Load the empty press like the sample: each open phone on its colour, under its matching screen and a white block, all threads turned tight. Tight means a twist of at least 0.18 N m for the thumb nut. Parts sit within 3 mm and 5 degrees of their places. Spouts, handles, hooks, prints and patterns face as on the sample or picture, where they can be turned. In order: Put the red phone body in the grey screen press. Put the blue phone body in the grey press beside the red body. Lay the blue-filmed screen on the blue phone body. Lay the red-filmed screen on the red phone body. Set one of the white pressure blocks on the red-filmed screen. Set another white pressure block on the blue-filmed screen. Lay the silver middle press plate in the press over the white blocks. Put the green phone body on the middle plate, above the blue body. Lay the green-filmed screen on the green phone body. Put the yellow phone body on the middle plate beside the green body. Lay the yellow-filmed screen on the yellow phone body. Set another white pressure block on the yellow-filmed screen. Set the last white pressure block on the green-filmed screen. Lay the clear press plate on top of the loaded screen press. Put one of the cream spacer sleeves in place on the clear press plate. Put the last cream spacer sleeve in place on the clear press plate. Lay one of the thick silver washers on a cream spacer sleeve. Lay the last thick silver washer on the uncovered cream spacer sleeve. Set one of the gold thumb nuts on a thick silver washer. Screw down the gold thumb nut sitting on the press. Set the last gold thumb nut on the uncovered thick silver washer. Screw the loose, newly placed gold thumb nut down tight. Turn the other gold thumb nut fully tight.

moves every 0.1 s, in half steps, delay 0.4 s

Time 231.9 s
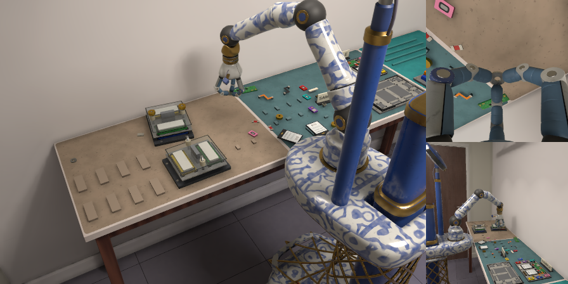C540 R508732594500600500424500565018t500483631i515509631m485508631e569634555

R426498399498474501500
R427500401500474500500
R432500407500476500500t500503499i496498499m504498499
R439502415498478501500
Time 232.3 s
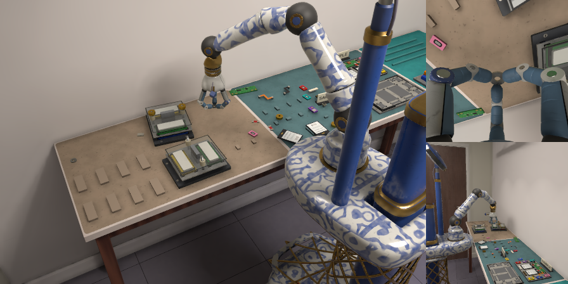C540 R491731572500600500412500548018t500483632i515509631m485508631e560635548

R457504441498484501500
R474504464500490500500m504498498e480516497
R486502482e492510502
Re500502500
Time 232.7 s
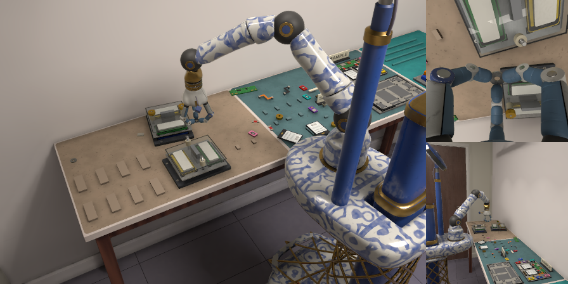C540 R476731550501600500405501530018t500483632i515509631m485508632e549640542

hold
hold
R504514503
R504528503503500501500
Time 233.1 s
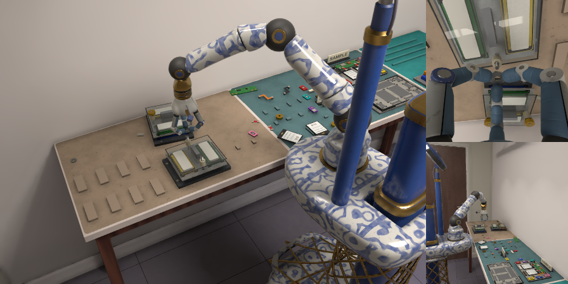C540 R470732544501600500403501524018t500484632i515509632m486508632e546642541

R503532501
R502530499
R501526502
R500524500
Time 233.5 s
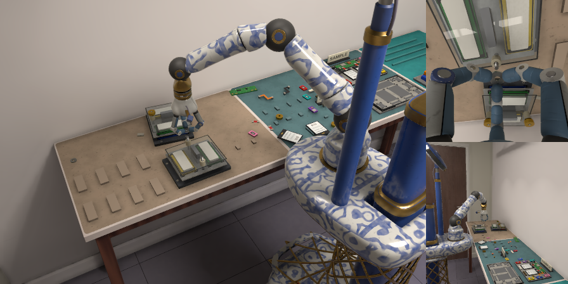C540 R471734544501600500403501524018t500484632i515509632m486508632e546643541

R500522500
R500520500
hold
hold
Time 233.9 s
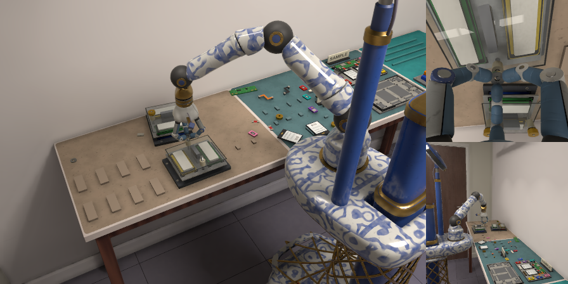C540 R471740544501600501403501524018t500484632i515509632m486508632e544644542

R500502500
hold
Rt500501499i497499498m503498498
R500502500500502500500i499500499m501499499
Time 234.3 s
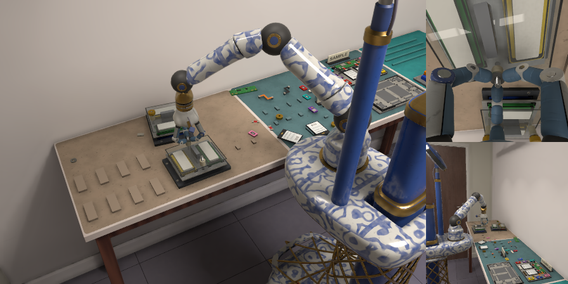C540 R471744544501600501403500524018t500484632i515509632m486509632e544645542

R500502500500504500500t500499500i501500500m499500500
R500502500500504500500i501501500m499501500
R500500500t500497500i502501500m498501500
R500492500500498500500t500497500i503502500m497502500
R502482504500496500500t500493500i505503500m494503500
R503466519500500500500t500493501i505503501m494503501
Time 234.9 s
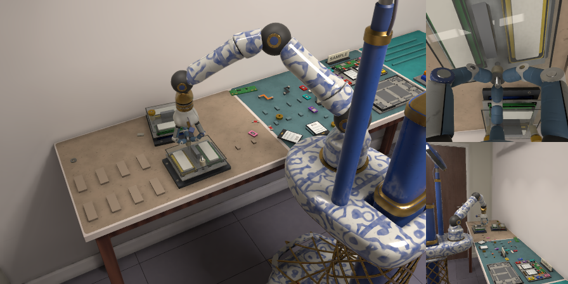C540 R471744544501600501404500526019t500483632i515509632m485509632e544645542

R503454539500506500500
R506456574500512500500
R510466604499518498500
R511478619497522499500
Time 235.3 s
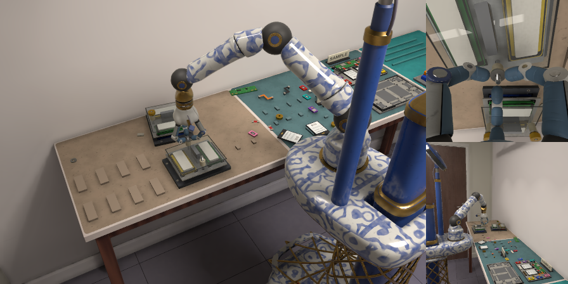C540 R471740546501600501403500525030t500477632i520511632m481511632e545644542

R511488623498524501500i501500500
R511496623501524502500
R513500622502524499500
R510504612500522500500
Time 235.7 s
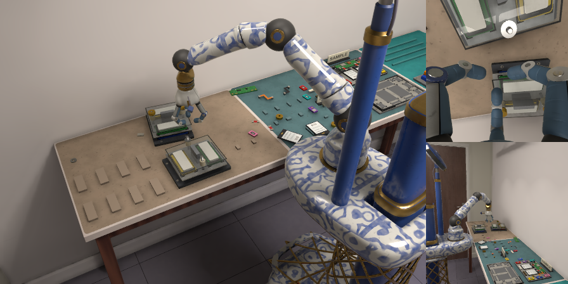C540 R473732566501600500407501538034t500474633i521512633m478512633e548646549

R509508602501518502500
R506510571503512501500
R505508543502508499500
R501504520
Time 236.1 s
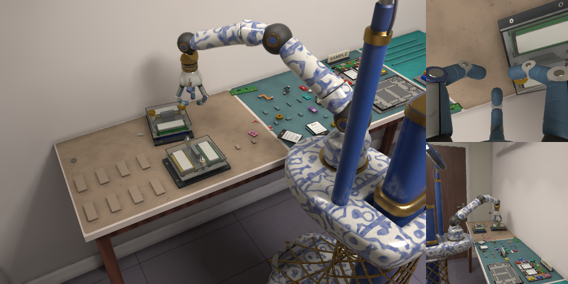C540 R475732592501600499415501553035t500474633i522512633m478512633e547656558

hold
hold
hold
hold
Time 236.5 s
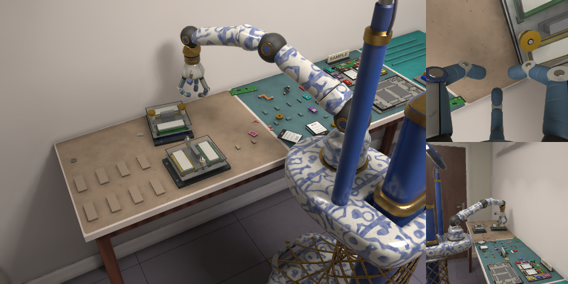C540 R476733603501600499419501559035t500474633i522512633m478512633e545664562

hold
B500503500
B501508500
B502514500
B502519500
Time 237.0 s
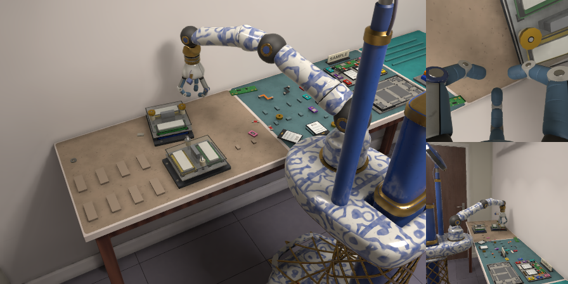C540 R476733603501600499419501559035t500474633i522512633m478512633e545664562

B502524500
B503529500
B504534500
B504538499
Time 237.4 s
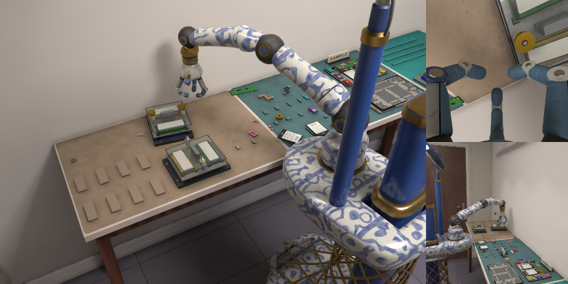C540 R472733602501600499419501559035t500474633i522512633m478512633e540664559

B504542499
B505545500
B505550500
B506553500
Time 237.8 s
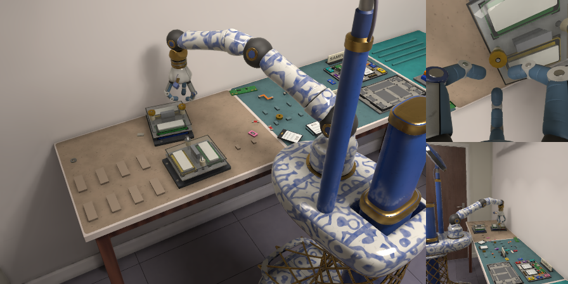C540 R460733595501600499419501559035t500474633i522512633m478512633e527664552

B506555500
R500500500 B506556500
B506556499
B506558499
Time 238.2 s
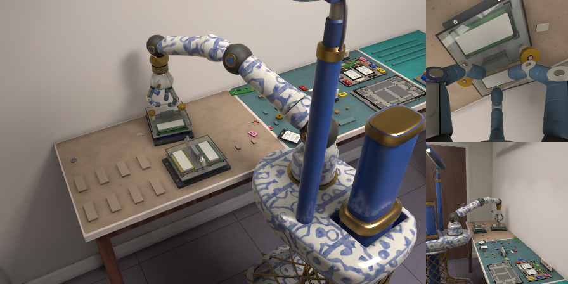C540 R442733585501600499419501559035t500474633i522512633m478512633e508664542

B506557500
B506557500
B506556500
B506554500
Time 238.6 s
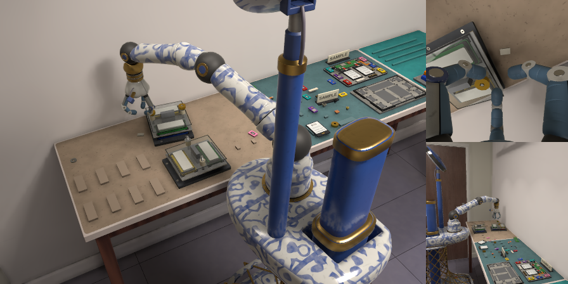C540 R419733574501600499419501559035t500474633i522512633m478512633e485664530

B505552499
B505550499
B505546500
B505542500
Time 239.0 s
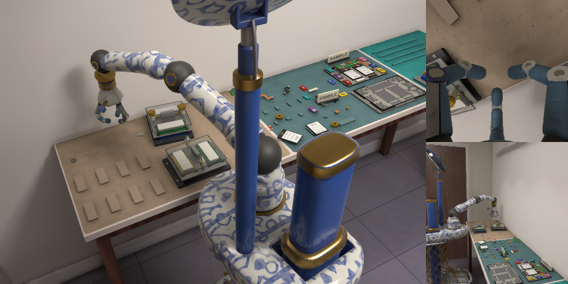C540 R397734562501600499419501559035t500474633i522513633m478512633e463664519

B504539500
B503535500
B503530500
B503525500
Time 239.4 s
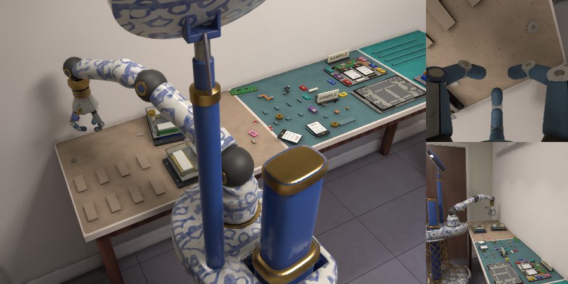C540 R378733552501600499419501559035t500474633i522513633m478512633e445664509

B502520500
B501514500
B501509499
hold
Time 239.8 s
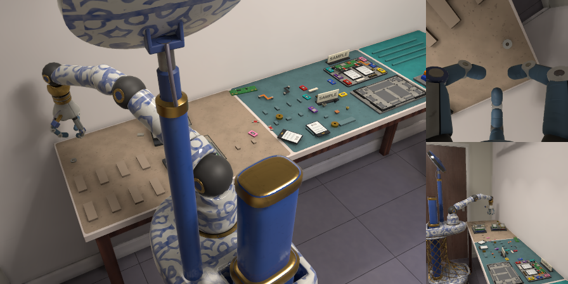C540 R365733545501600499420501559035t500474633i522513633m478512633e433664502

hold
hold
hold
hold
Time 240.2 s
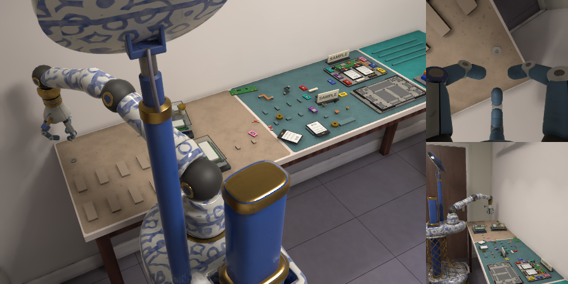C540 R360733542501600499420501559035t500474633i522513633m478512633e429664500

R500516500
R500540500
R500574500
R502600499
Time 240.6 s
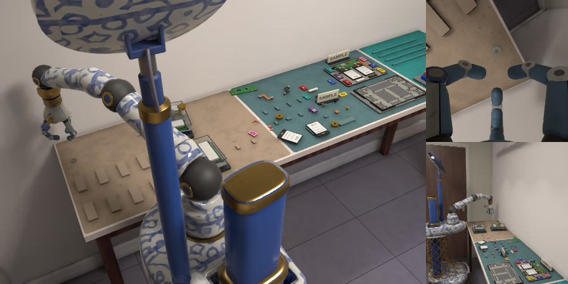C540 R360733543501600499420501559035t500474633i522513633m478512633e429664500

R502602499500498500500
R502584499
R501556497
R499528498
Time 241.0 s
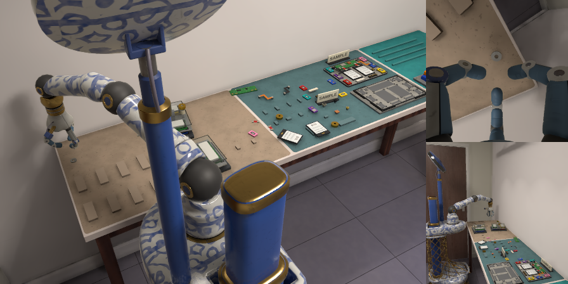C540 R360749542501600499420501559035t500474633i522512633m478512633e428668502

R500512500
hold
Rm499501500
Ri500501500
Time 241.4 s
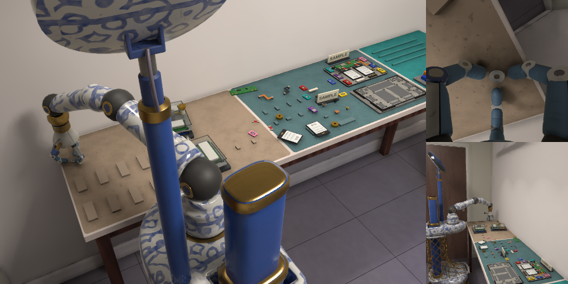C540 R360762542501600499419501559035t500474633i522512633m478512633e426674503

Rt500503500i497499500m502499500
Rt500509500i493496500m507496500
Rt500512500i490494500m510494500
Rt500501499i498499499m502499499
Rt500502498i496498497m504498497
Rt500501498i497498497m503498497
R500496500
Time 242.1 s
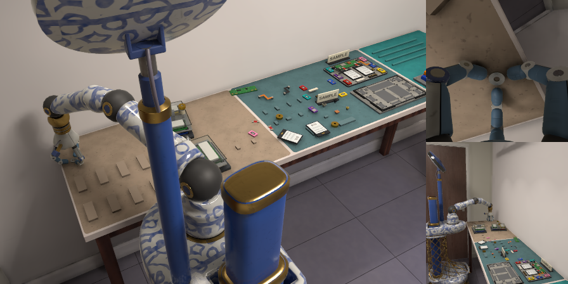C540 R360762542501600499419501559026t500480633i519511632m482511632e427674503

R500494500
R500490500
R500486500
R500482500
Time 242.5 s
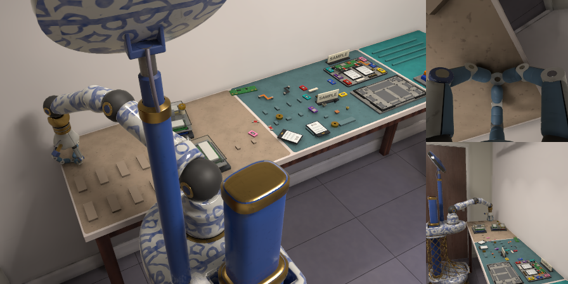C540 R361762542501600499419501559018t500483631i515508631m486508631e427674503

R502472499
R507458496500502500500
R525434487500504500500
R547418477500508500500
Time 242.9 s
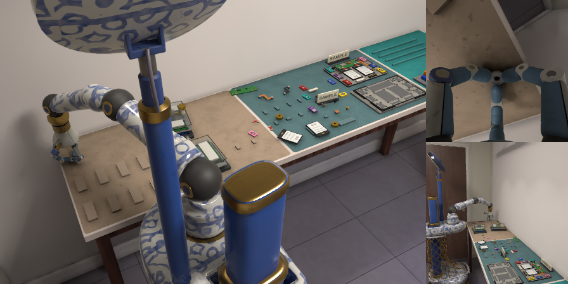C540 R360760542501600499419501559018t500483632i515508631m486508631e427673503

R570420470500512500500
R587434463499514498500
R597450457499514498500
R603460454499516498500
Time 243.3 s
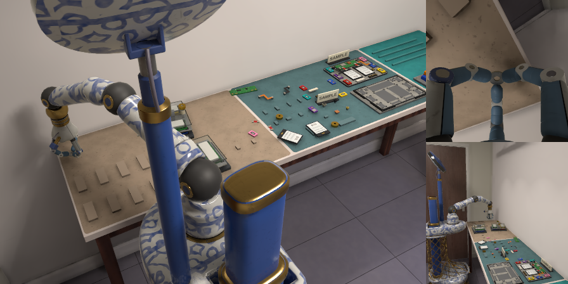C540 R364749540500600500420501561018t500483632i515508631m486508631e433659501

R608470452497518499500
R608478452497516499500e576434455
R610484451499516498500
R611490452499518498500
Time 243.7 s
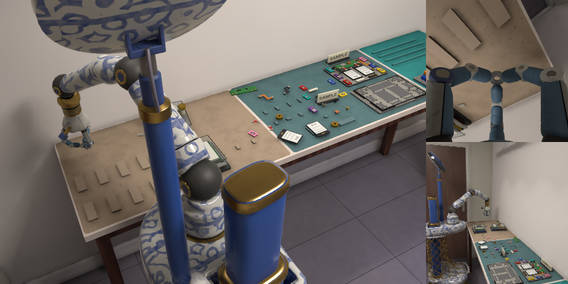C540 R383736532500600501427500569018t500483632i515508631m486508631e449636493

R608496452496518497500
R609500453496518497500
R599502456499516498500
R589504459499514498500
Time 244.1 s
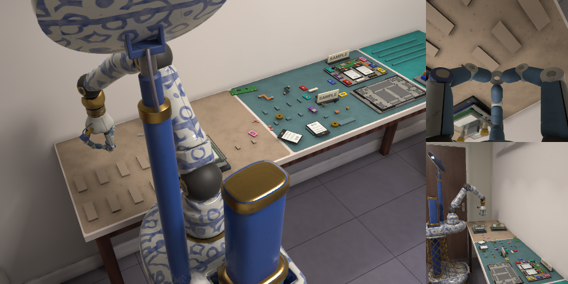C540 R407731521499600501436499577018t500483632i515508631m486508631e465622481

R563508473499510498500
R538508486499506498500
R517504493
R505500497
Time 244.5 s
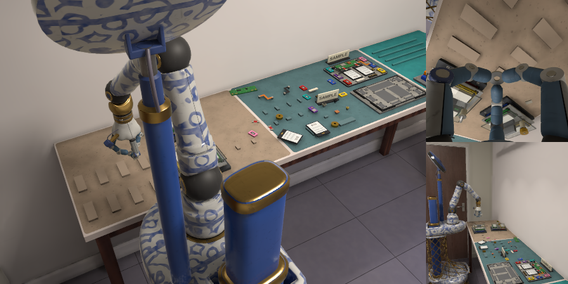C540 R430731511500600500447500585018t500483632i515508631m486508631e475616466

R500500500499500498500
hold
hold
B498495500
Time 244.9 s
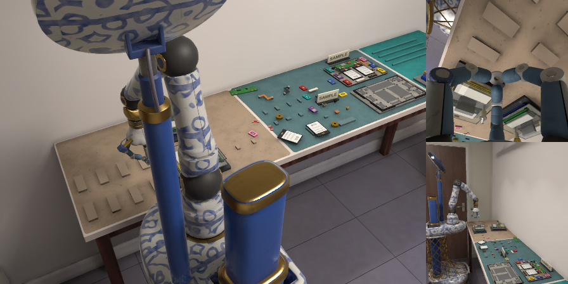C540 R437733508500600500450500587018t500483632i515508631m486508631e477615464

Rm502499499 B495488500
Ri497499499 B491479500
B488472500
B485465499
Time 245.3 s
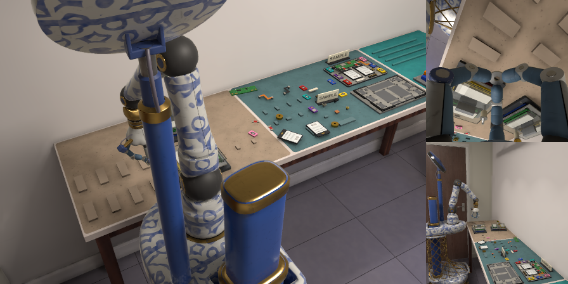C540 R437733508501600500450501587018t500483632i515508631m486508631e477615464

B483462499
Rm503499499 B482460500
B482459500
B483460499
